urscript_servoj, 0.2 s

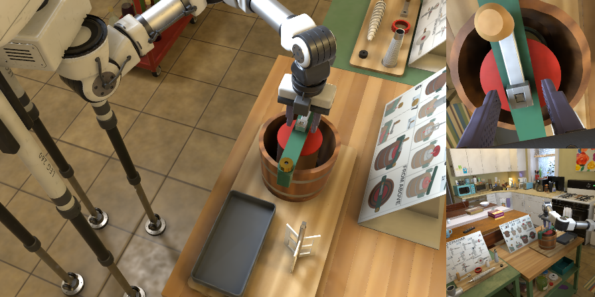R joints -56 100 81 107 78 96 50, 714 12 228, 0 0 -100, 98 -21 0, 46. Torso joints 681. Camera 687 -621 987, -15 57 -81, 98 18 -5
servoj([-0.9749, 1.7484, 1.4166, 1.8621, 1.3571, 1.6684, 0.8741])
rq_move(149)
set_torso([0.681])

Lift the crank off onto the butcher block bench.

servoj([-0.9751, 1.7480, 1.4170, 1.8629, 1.3578, 1.6677, 0.8742])
rq_move(242)
